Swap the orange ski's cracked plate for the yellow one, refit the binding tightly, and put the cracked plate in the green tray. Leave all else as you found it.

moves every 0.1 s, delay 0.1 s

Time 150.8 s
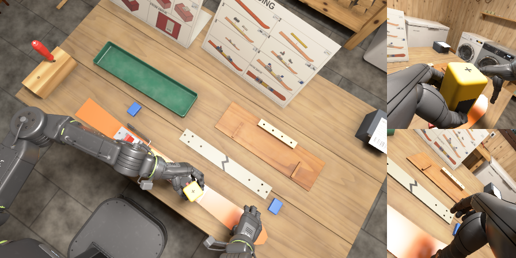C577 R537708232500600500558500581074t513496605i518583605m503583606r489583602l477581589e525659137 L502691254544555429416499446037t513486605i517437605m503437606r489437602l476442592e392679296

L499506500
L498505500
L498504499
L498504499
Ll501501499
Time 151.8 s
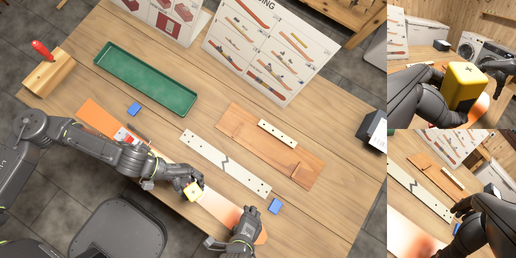C577 R537708232500600500558500581074t513496605i518583605m503583606r489583602l477581589e525659137 L502695254544555429416499446037t514486605i518437605m503437606r489437602l477445591e392681296

hold
hold
hold
Ll500497500
Ll500496500
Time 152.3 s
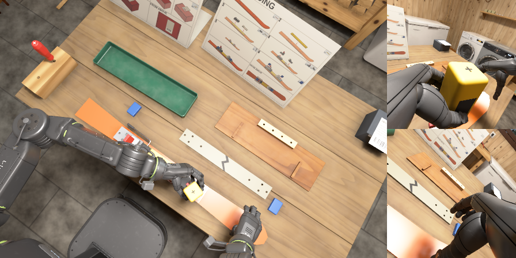C577 R537708232500600500558500581074t513496605i518583605m503583606r489583602l477581589e525659137 L502695254544555429416499446037t514486605i518437605m503437606r489437602l477445592e392681296

Ll499495501
hold
Ll500501500
hold
hold
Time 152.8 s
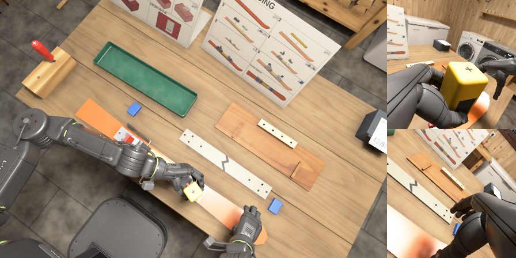C577 R537708232500600500558500581074t513496605i518583605m503583606r489583602l477581589e525659137 L502695254544555429416499446037t514486605i518437605m503437606r489437602l476441592e392681296

hold
hold
hold
hold
hold
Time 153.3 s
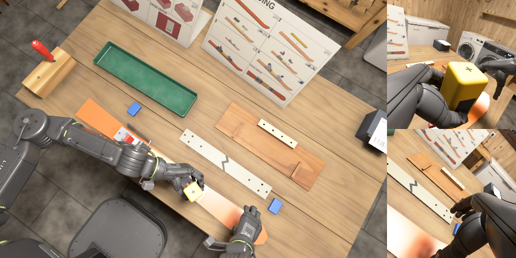C577 R537708232500600500558500581074t513496605i518583605m503583606r489583602l477581589e525659137 L502695254544555429416499446037t514486605i518437605m503437606r489437602l476442592e392681296

hold
L498504500
L498506500
L498508500
L499509500
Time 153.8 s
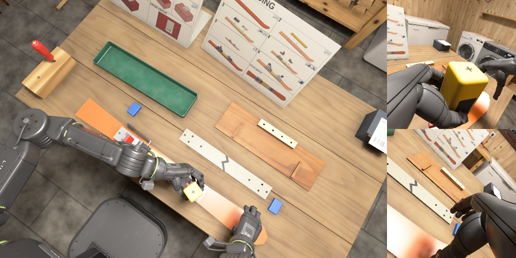C577 R537708232500600500558500581074t513496605i518583605m503583606r489583602l477581589e525659137 L502695254544555429416499446037t514486605i518437605m504437605r489437602l477442592e391681296

L499509500
hold
hold
L499508499
hold
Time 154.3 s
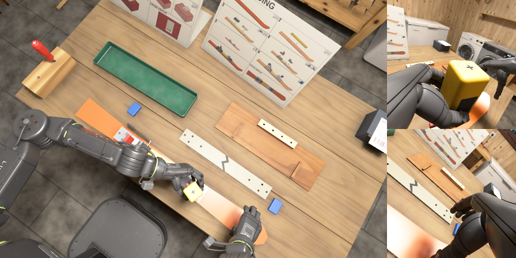C577 R537708232500600500558500581074t513496605i518583605m503583606r489583602l477581589e525659138 L502696254545555429416500446036t516486605i518437605m504438605r490438602l477442592e391682296

L499508499
hold
hold
L499508500
hold
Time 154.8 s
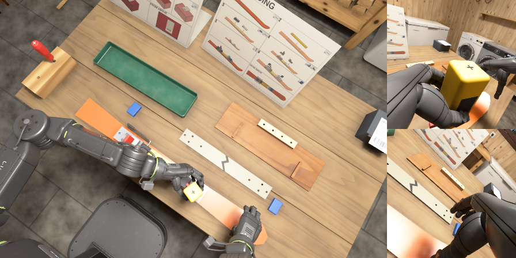C577 R537708232500600500558500581074t513496605i518583605m503583606r489583602l477581589e525659138 L502697254545555429416500446036t516486605i518437605m504438605r490438602l477442592e391682296

hold
hold
L499507499
L499507499
L499507499
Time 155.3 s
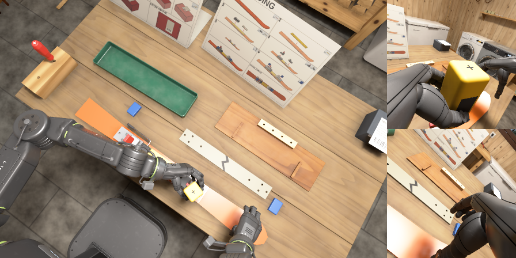C577 R537708232500600500558500581074t513496605i518583605m503583606r489583602l477581589e525659138 L502697254545555429416500446036t516486605i518437605m504438605r490438602l477442592e391683296

L498507499
hold
L498507500
hold
hold
